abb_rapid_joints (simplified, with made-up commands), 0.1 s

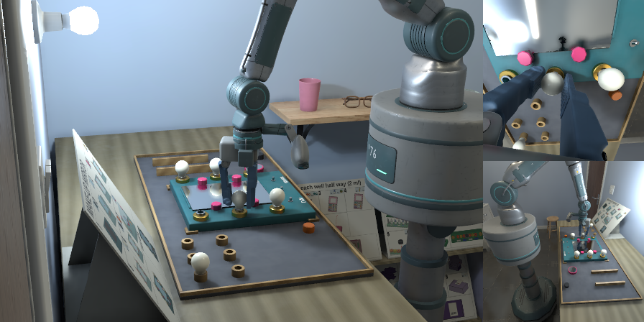R joints -7 49 111 0 20 -60, 524 62 66, -1 0 -100, -92 39 1, 33. Torso joints 356. Base. Camera 948 1399 663, -28 -90 -34, -96 29 1
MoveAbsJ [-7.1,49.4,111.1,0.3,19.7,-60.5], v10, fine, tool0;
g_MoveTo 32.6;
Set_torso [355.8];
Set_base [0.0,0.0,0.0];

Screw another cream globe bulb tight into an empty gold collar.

MoveAbsJ [-7.5,49.6,110.6,0.8,19.5,-40.5], v40, fine, tool0;
g_MoveTo 28.9;
